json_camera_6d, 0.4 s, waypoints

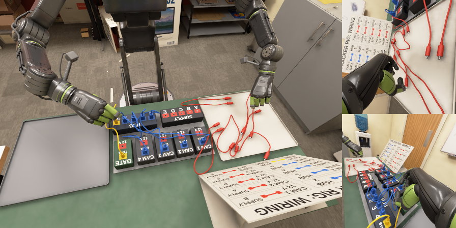R -180 -2 538, 49 33 80, 73 35 -59, 11, tips 17 29 106, 17 66 108, 6 44 74, -10 40 66, -21 39 60. L 391 -44 742, 26 69 67, 55 -68 48, 13, tips 17 -27 106, 17 -67 108, 6 -44 74, -10 -40 66, -22 -39 60. Base. Camera 625, 5 -56 -82
{"right": {"position": [-0.180, -0.002, 0.538], "rotation": [0.480, -0.874, 0.070, 0.727, 0.352, -0.590], "gripper": 0.011, "thumb": [0.017, 0.029, 0.106], "index": [0.017, 0.066, 0.108], "middle": [0.006, 0.044, 0.074], "ring": [-0.010, 0.040, 0.066], "little": [-0.021, 0.039, 0.060]}, "left": {"position": [0.391, -0.044, 0.742], "rotation": [-0.790, -0.249, 0.560, 0.555, -0.679, 0.481], "gripper": 0.013, "thumb": [0.017, -0.027, 0.106], "index": [0.017, -0.067, 0.108], "middle": [0.006, -0.044, 0.074], "ring": [-0.010, -0.040, 0.066], "little": [-0.022, -0.039, 0.060]}, "base": [0.000, 0.000, 0.000]}

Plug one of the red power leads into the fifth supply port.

{"right": {"position": [-0.180, -0.003, 0.538], "rotation": [0.480, -0.875, 0.069, 0.726, 0.352, -0.590], "gripper": 0.011, "thumb": [0.017, 0.029, 0.106], "index": [0.017, 0.066, 0.108], "middle": [0.006, 0.044, 0.073], "ring": [-0.010, 0.040, 0.066], "little": [-0.021, 0.039, 0.060]}, "left": {"position": [0.402, -0.046, 0.736], "rotation": [-0.901, -0.033, 0.433, 0.292, -0.785, 0.546], "gripper": 0.014, "thumb": [0.017, -0.026, 0.106], "index": [0.017, -0.067, 0.107], "middle": [0.006, -0.044, 0.074], "ring": [-0.010, -0.040, 0.066], "little": [-0.021, -0.039, 0.060]}, "base": [0.000, 0.000, 0.000]}
